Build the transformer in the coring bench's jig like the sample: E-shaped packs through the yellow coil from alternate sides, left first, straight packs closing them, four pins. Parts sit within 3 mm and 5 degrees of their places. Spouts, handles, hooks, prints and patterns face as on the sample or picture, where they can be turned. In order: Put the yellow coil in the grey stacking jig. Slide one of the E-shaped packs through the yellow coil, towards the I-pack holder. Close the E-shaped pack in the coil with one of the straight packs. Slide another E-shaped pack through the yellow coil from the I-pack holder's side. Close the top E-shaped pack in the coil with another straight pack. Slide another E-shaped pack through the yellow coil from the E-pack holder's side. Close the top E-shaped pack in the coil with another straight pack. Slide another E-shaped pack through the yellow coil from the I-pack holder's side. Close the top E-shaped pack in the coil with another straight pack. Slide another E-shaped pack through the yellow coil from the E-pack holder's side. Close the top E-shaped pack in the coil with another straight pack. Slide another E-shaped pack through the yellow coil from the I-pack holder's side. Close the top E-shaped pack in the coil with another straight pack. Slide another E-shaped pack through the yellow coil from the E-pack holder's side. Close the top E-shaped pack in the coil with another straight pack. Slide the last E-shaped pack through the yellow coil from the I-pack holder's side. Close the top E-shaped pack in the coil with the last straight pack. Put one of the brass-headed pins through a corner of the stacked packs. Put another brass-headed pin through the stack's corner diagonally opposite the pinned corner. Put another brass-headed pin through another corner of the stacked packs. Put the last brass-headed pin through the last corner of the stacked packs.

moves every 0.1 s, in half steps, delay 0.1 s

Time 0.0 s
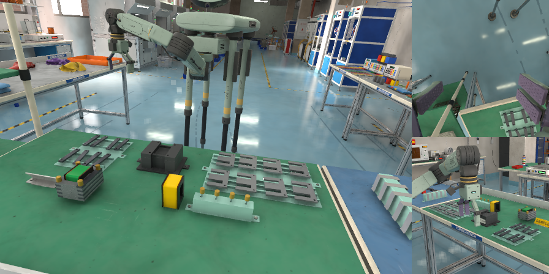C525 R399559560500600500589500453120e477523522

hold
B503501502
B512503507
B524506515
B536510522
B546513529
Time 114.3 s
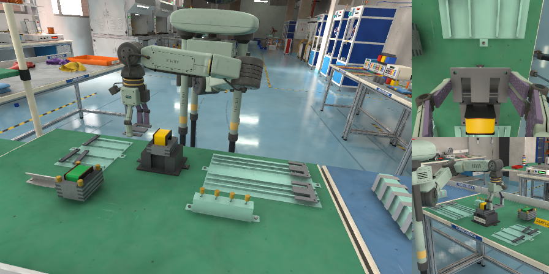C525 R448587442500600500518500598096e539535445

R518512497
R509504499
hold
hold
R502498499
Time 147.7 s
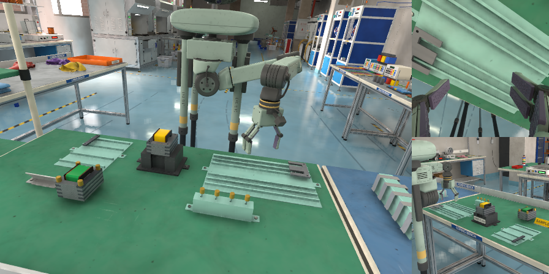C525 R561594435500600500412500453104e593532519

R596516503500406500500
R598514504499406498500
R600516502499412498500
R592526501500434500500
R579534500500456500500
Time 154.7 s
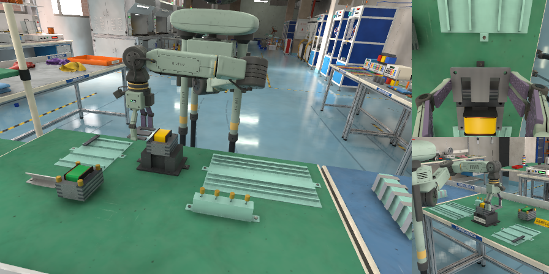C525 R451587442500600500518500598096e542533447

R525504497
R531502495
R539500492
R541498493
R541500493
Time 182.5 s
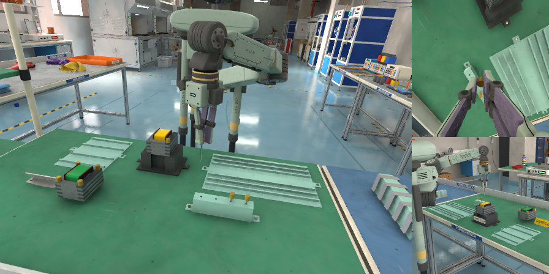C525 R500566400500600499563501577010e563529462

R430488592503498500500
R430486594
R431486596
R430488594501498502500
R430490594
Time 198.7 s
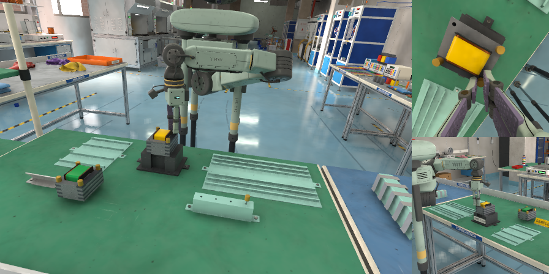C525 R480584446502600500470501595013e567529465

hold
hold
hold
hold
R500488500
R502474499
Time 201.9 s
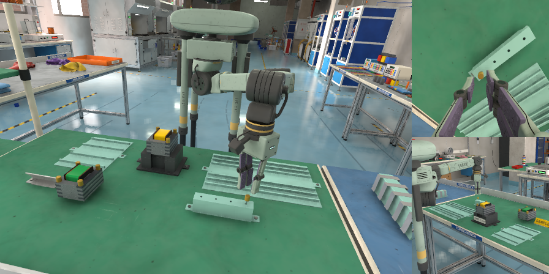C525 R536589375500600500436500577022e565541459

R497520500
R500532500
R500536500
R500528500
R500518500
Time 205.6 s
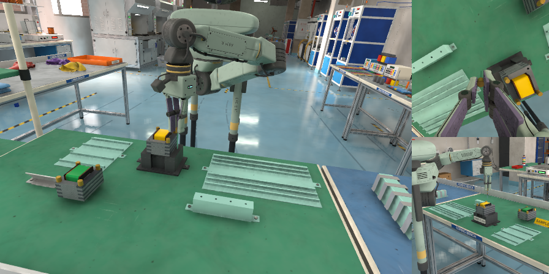C525 R479566415500600500421500561010e557521461

R408492563500490500500e457486477
R413496560500492500500e454508466
R428504551e460516467
R450512536501498502500
R474514519
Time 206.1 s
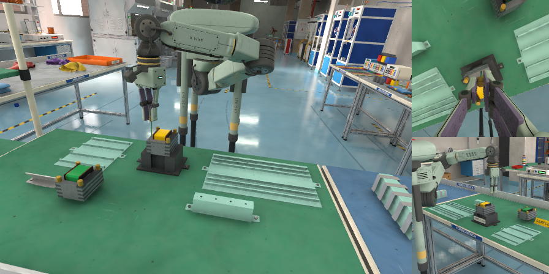C525 R462566428501600499418501557010e547521454

R489514508
R498510501
R500506500
hold
hold
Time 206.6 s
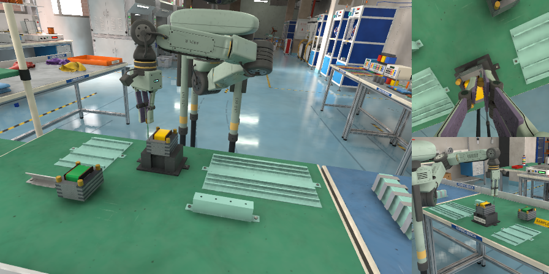C525 R460568429500600500418500557010e546522453

hold
R501504502500500497500
R502506503499500496500
R502510503499500496500
R502510503
R501512502
R500512500
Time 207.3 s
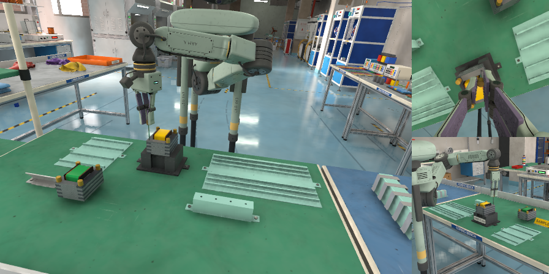C525 R461570430503600500418502557010e546522453

R500512500
R500510500
R500510500
R500512500
R500512500
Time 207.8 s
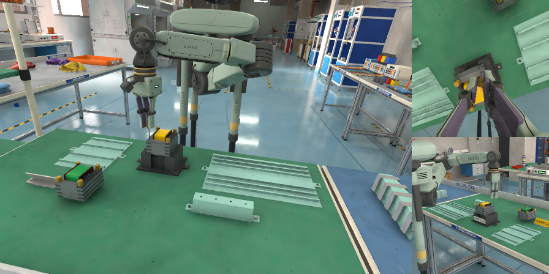C525 R461573430503600500418502557010e546523453

R500512500
R500512500
R500512500
R500512500
R500510500
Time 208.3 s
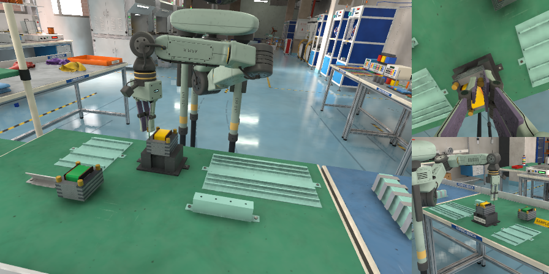C525 R461577430503600500418502557010e546525452

R500510500
R500512500
R500512500
R500512500
R500510500
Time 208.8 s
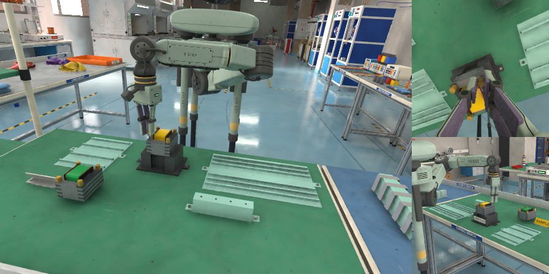C525 R461579430502600500418502557010e547526452

R500512500
R500512500
R500512500
R500510500
R500508500
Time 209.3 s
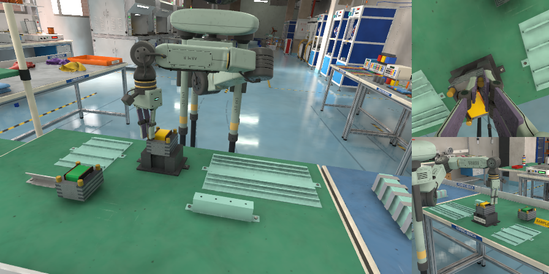C525 R461583430503600500418502557010e547527451

R499506498
hold
hold
hold
R500500500500500500512
hold
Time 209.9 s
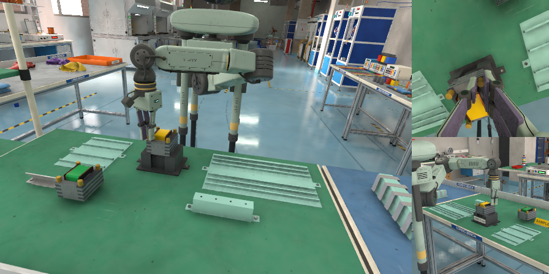C525 R461584429503600500418502557010e547527451

hold
hold
hold
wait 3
R500488500500500500540
R500472500500500500540
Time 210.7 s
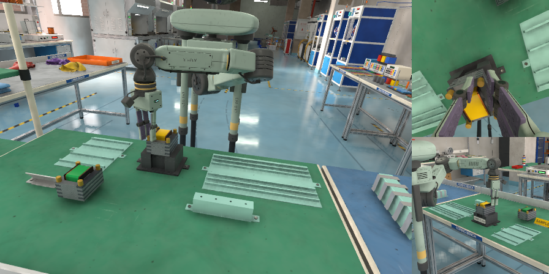C525 R461583429503600500418502557023e547527451

R500444500500500500540
R501422504500500500540
R504408519500500500535
R507412537
R511432553
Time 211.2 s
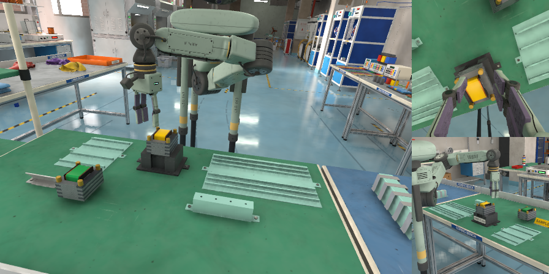C525 R461566432502600500418502557057e546518455

R513458562
R509482550
R505492531
R502498516
hold
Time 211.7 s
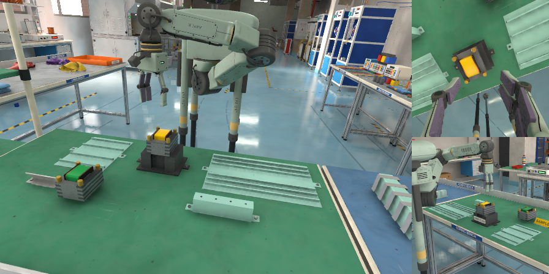C525 R463557444502600499418502557070e549514460

hold
hold
hold
hold
hold
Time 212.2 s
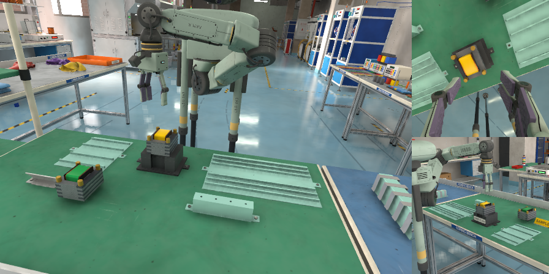C525 R463557444502600500418502557070e549514459

hold
hold
hold
hold
hold
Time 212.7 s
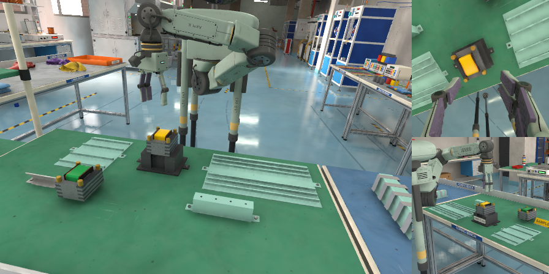C525 R463557444502600500418502557070e549514459

done
